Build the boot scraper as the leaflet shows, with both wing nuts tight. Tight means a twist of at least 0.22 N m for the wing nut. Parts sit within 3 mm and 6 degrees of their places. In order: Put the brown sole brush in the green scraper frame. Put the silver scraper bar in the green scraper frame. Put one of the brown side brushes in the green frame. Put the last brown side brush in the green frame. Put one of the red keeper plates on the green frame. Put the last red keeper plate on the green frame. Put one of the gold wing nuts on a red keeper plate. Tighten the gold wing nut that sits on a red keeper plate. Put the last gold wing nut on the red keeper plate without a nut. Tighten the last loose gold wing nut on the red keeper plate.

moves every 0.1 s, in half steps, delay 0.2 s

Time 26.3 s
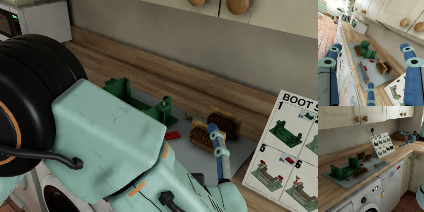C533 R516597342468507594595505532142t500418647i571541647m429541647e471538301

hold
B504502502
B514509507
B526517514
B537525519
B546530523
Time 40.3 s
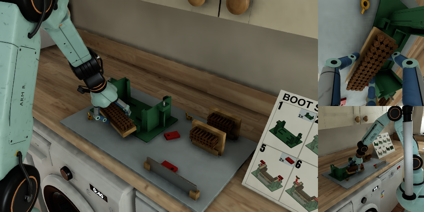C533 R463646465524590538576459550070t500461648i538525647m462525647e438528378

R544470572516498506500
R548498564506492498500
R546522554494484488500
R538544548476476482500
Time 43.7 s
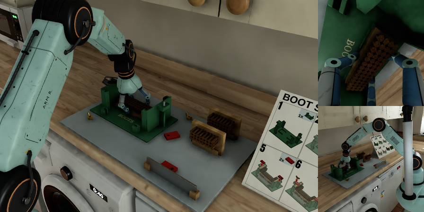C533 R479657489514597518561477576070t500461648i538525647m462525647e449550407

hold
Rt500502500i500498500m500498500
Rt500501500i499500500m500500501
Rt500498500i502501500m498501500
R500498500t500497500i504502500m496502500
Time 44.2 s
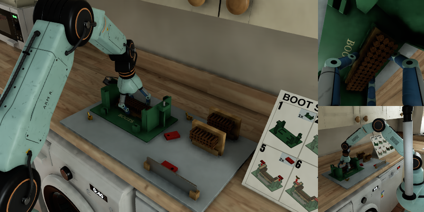C533 R479657489514598517561478576072t500459648i538525648m462525647e449550407

Rt500487498i510504499m490504499
Ri509503499
Rt500493499i504500500m496500500
Rt500500499i499497500m502497500
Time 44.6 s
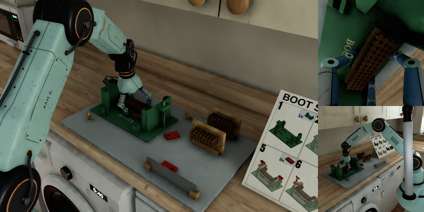C533 R479657490514598517561478576086t500451647i544528647m456528647e449550407

R500488500t500502500
R500470500
R500452494506500498500
R504440484512502496500
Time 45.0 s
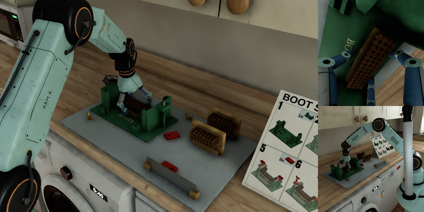C533 R479654490514598517561478576087t500448646i545526647m455526647e449549405

R514440464524504492500
R524448440534506490500
R532452418536506488500
R538456402530508488500
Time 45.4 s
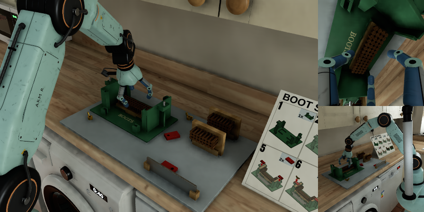C533 R482642483520592533562462569086t500449647i545526647m456526647e446537391

R540460396520508492500
R544464396508506494500
R548472396500502494500
R550480392494500494500
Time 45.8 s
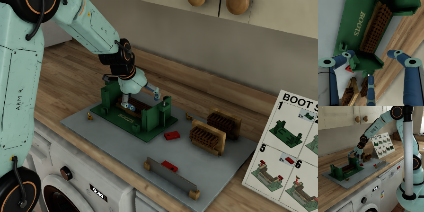C533 R490632461528584547561447558086t500449647i545526647m456526647e442526369

R548492390490500494500
R546502390488500494500
R544516390486498494500
R540528390486498496500
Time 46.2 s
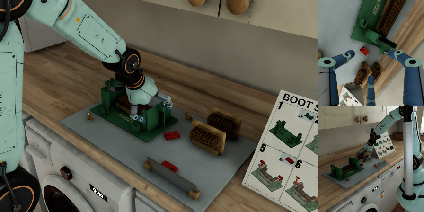C533 R500630437532585543559447561086t500449647i545526647m456526647e437522357

R536540392484498500500
R534550396480498504500
R530556402476498512500
R526560410472496520500
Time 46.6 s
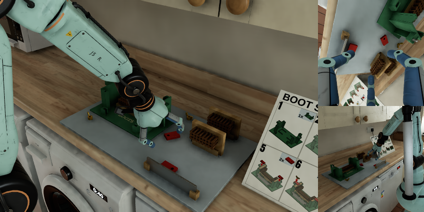C533 R507637414531589534557454568086t500449647i545526647m456526647e436522354

R520556430474496522500
R514544456478498520500
R506528476486500514500
R502512490494500506500
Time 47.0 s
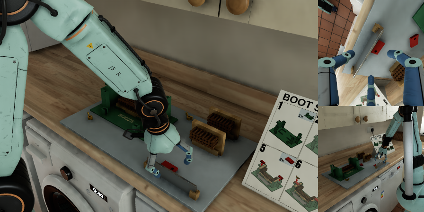C533 R511649398517597519561475575086t500449647i545526647m456526647e446524359

hold
hold
hold
hold
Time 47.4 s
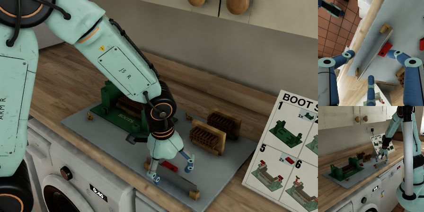C533 R511650396514598517561478576086t500449647i545526647m456526647e448525360

hold
R502508502498500502500t500507500i494497500m506496500
R504520502t500512500i490494500m510494500
R504528502t500512500i490494500m510494500
R502534500t500512500i489494500m511494500
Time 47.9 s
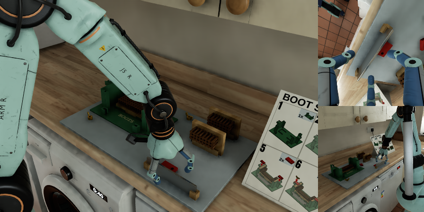C533 R511651397513598516562479576079t500453647i542524647m459524647e450526361

R500532500t500501500i498499500m502499500
R500528500t500507498i490494497m510494497
R500518500t500505500i495497500m505497500
R500510500t500508498i490494497m510494497
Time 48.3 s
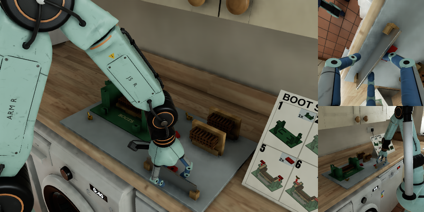C533 R512658397513598516562479576058t500463647i532519647m468518647e455528364

R500504500t500502501i499500501m500500501
Rt500505499i493496498m507496498
Rt500499501i503501501m497502501
Rt500498501m497502501
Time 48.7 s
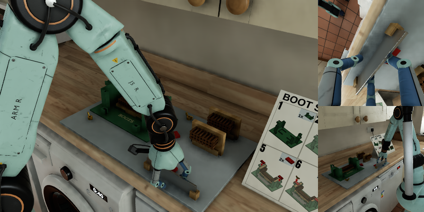C533 R512660397513598516562479576040t500471646i524514646m476514645e456529364

Rt500503501i497498501m503498501
Rt500508502m505497501
Rt500511501
Rt500513499i496498500
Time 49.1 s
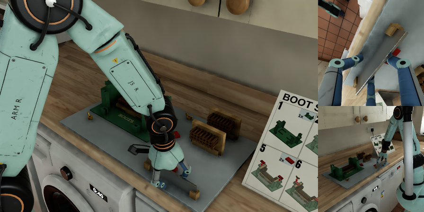C533 R512660397513598516562479576035t500474647i522513646m478513646e456529364

Rt500515496i496498500
Rt500516495i496497500
Rt500514495m501499499
Rt500511496m502498499
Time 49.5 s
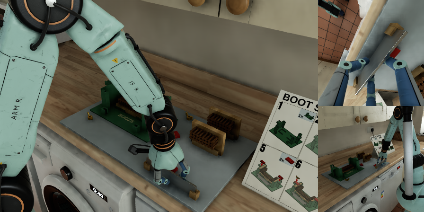C533 R512660397513598516562479576020t500492644i519511647m480512647e456529364

Rt500515494i500496499m503497499
Rt500515493i502495498m503495499
Rt500516492i503493498m503493499
Rt500518489i504491497m503491498
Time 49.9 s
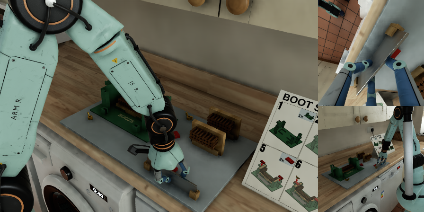C533 R512660396513598516562479576018t500497645i519514647m480514647e456529364

Rt500518488i504489497m503489497
hold
R502484502
R502466504
R500454506502500498500
R498452508506500494500
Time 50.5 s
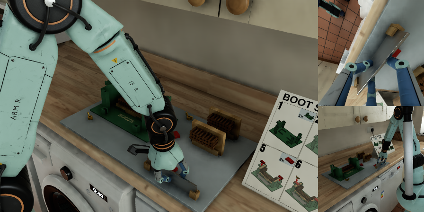C533 R512660396513598515562480576018t500498645i521514646m480514647e455528364

R488446522514500484500
R472438540524500474500i496497501m500495499
R458430560530500470500i494495501m499492498
R450430576528500476500i495494501m499489497
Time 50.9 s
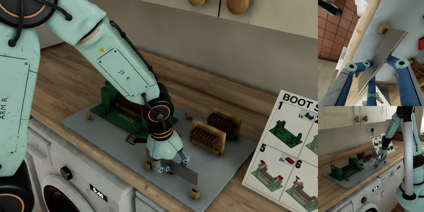C533 R510648400521595522560469574019t500498645i522514646m480515647e442523357

R444436590524498486500i495488499m501486496
R440446598520496494500i494483496m504485496
R434460606518496502500m505484495
R428474610514496506500
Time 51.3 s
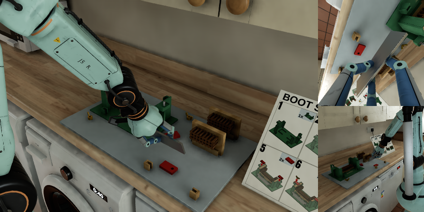C533 R500634418535585539553447567019t500500644i520516649m479515647e430521349

R424494610510496508500
R424510608506496510500
R422530606502496510500
R424544600498498508500
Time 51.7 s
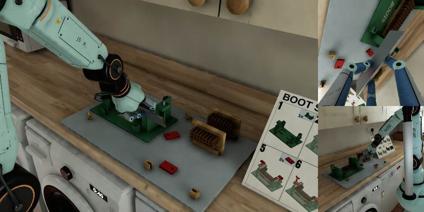C533 R486631441531583547553444563018t500498644i520515649m479514647e435522355

R428558588494500504500
R436566578492502498500
R452560556492502496500
R470546534494502496500
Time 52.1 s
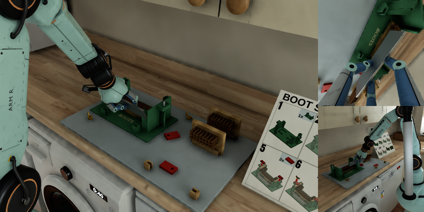C533 R470641461528585544555448565018t500498644i520515649m479514647e438527375

R486526514496502498500
R496510504
hold
hold
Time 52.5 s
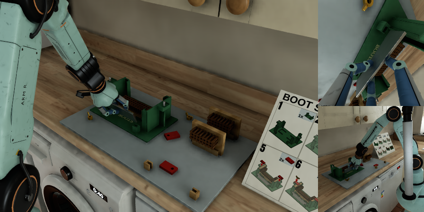C533 R464650468531587540555450567018t500498644i520514649m479514647e438531384

hold
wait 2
R498500498502492508500
R498502500504486514500
R500504500
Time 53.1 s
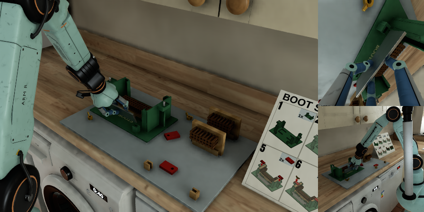C533 R464650468529587540555450567018t500498644i520514649m479514647e439531383

R500506500
R500508500
R500506500
R502504496
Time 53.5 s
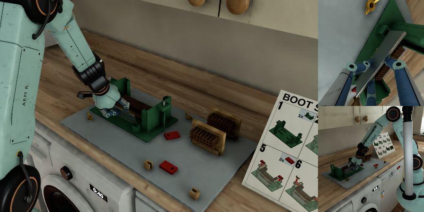C533 R464652468522588543554452569018t500498644i520514649m479514647e440531384

R504500494
hold
R500500500498500498500
R498502498
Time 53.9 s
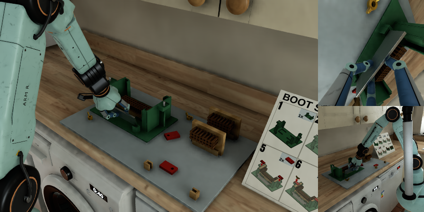C533 R465653468522588543554452569018t500498644i520514649m479513647e440532384

hold
R500500498496500502500
R500502500492500506500
R502502504488500508500
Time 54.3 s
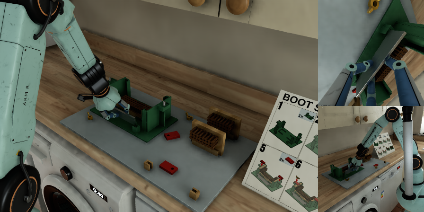C533 R464653468523588542554453570018t500498644i520514649m479514647e440532385

R504502506486500512500
R504504506482500514500
R504506506480500516500
R504510508482500516500
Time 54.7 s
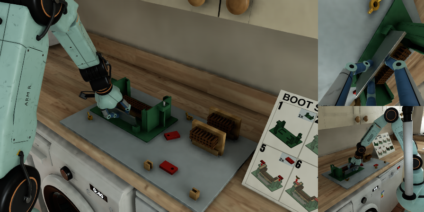C533 R465654468516593533557464574018t500498644i520514649m479513647e442534388

R504514506486500512500
R502512504492500506500
R500506502
R500502500
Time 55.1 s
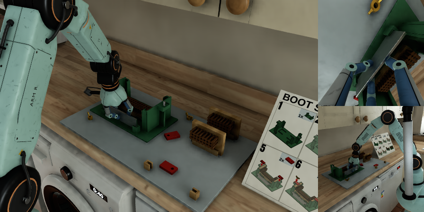C533 R465657469507597522560478577018t500498644i520514649m479513647e444537392

R500500500500500500500
hold
hold
Rt500513492i500498498m501499500
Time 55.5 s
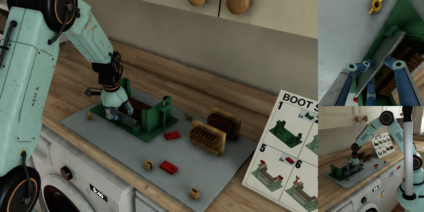C533 R465658469506598520560480577018t500498644i520514649m479513647e445538393

Rt500505497i500499499m500499500
Rt500499500i501500500m499500500
Rt500496500i503500500m497500499
Rt500495500i504501500m495501499
Rt500473501i513505498m484507499
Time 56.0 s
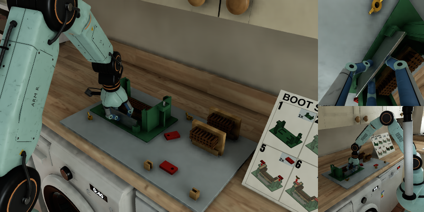C533 R465658469506598520560480577021t500497645i521516649m479515647e445538393

R500500500t500475501i509503498m486506500
Rt500482501i503499498m494503500
Ri497497499m502498500
R500496500t500489501i505502500m497502501
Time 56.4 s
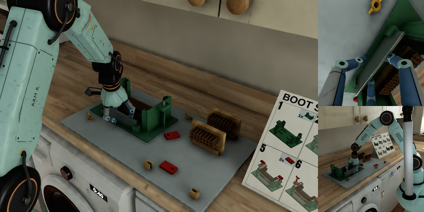C533 R465658469506598521560480577053t500472646i531519647m465520646e445538393

R500480498t500479500i516509500m486508500
R502462498502500500500t500481500m488507500
R504454498506500498500
R514452494512500494500m498501500
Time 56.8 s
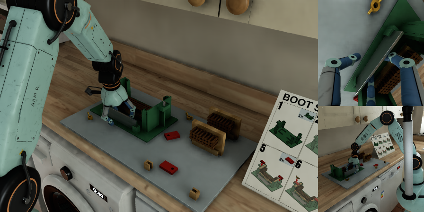C533 R465655469506598521560480577075t500455647i538523647m459524647e444536390

R532446488524502488500
R554442482532502482500
R574438476532504478500
R590440472526504478500
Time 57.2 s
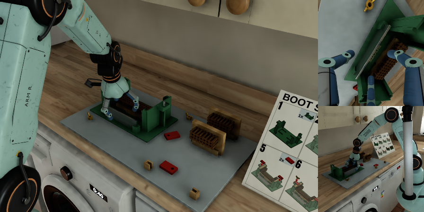C533 R471644468513593533559466573088t500448647i545526647m455526647e442530379

R602446468516504482500
R608454466508504484500
R612462460502506486500
R610476456498506488500
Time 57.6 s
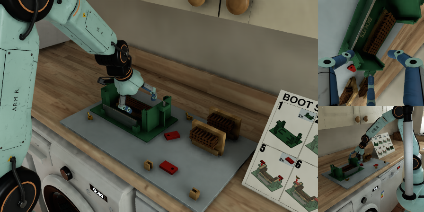C533 R491631461527584548554446565088t500448647i545526647m455526647e442526368

R612488452496506488500
R610500448494506488500
R610512444488506492500
R606522442482506498500
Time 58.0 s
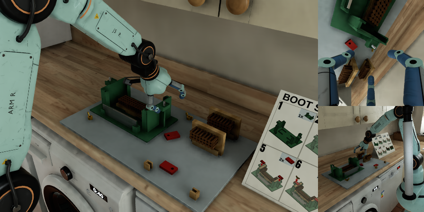C533 R512626453534582546552443563088t500448647i545526647m455526647e445526367

R596528450474506508500
R580528458466506514500
R558528470466506518500
R538526482474504516500
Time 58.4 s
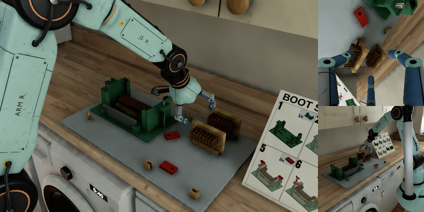C533 R536631439535588531555454569088t500448647i545526647m455526647e458532372

R518516492484502508500
hold
hold
hold
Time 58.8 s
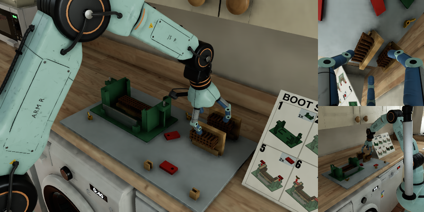C533 R543635435527595516560471574088t500448647i545526647m455526647e464536376

hold
hold
hold
R500510500502500500500
R502520498504500498500
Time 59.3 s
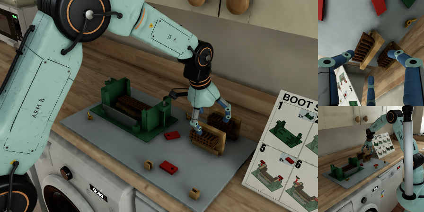C533 R543635435527595516560471574088t500448647i545526647m455526647e464536376

R502532498
R502536500
R500536500
R500530500
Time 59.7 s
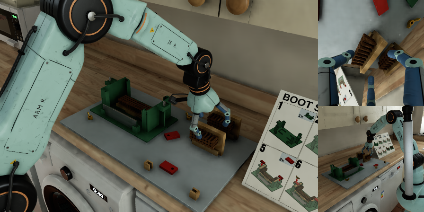C533 R543641435528594517560469574088t500448647i545526647m455526647e466537378

R500520500
R500510500
R500504500
hold
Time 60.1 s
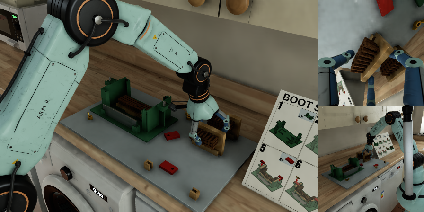C533 R543646435528594517560469574088t500448647i545526647m455526647e467539379

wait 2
Rt500516500i488493500m512493500
hold
Ri489493500m512493500
Rt500512499i492495500m512492499
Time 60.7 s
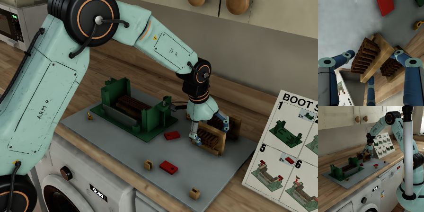C533 R543646435528594517560469574074t500456647i540523647m460523647e467539379

Rt500517497i489492498m512489497
Rt500521495i489490497m511487496
Rt500524494i489488497m509484496
Rt500524493i491486496m508482496
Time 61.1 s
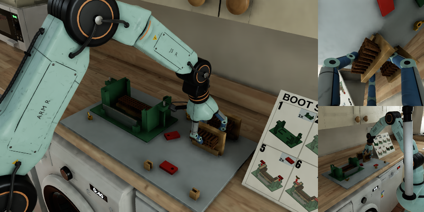C533 R543646435528595517560469574062t500458648i531521647m469522647e467539379

Ri493484496
hold
hold
R500480500
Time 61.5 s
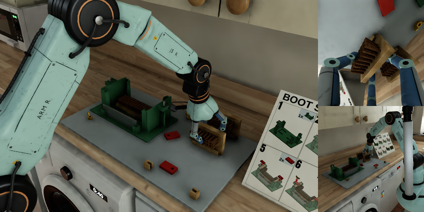C533 R543646435528595517560469574060t500458648i529519647m469520647e467539379

R498458502502500498500
R488440508510496494500
R476432518518490488500
R456428532524482480500
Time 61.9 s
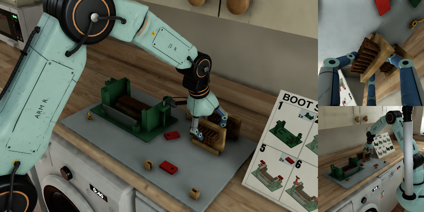C533 R542639436529593520558466574060t500458648i529519647m470520647e464536376

R436426548528474474500
R422432560524468474500
R414438568518464476500
R410452574508460478500
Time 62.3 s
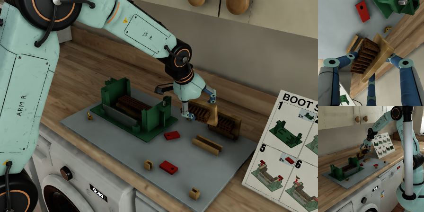C533 R532625444538584539541446574059t500458648i529519647m470520647e453529370

R408464576500458478500
R402476580494454478500
R398482582490450476500
R398490582486448476500
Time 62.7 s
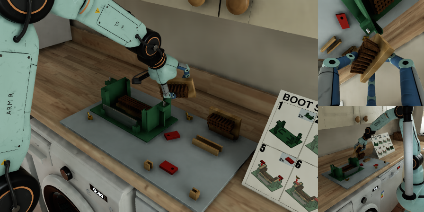C533 R510614463537575555503440580059t500458648i529519647m470520647e443525366

R398496580484446478500
R398500582480446480500
R398504580474446484500
R404506578468446490500
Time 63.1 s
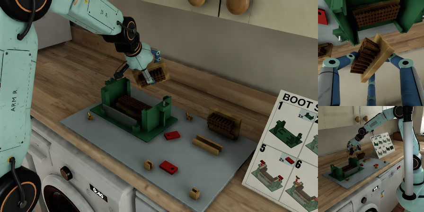C533 R491613479529576558467451580059t500458648i529519647m470520647e441526369

R412506572462448498500
R426508562458452506500
R440512552460460512500
R458516540464470514500
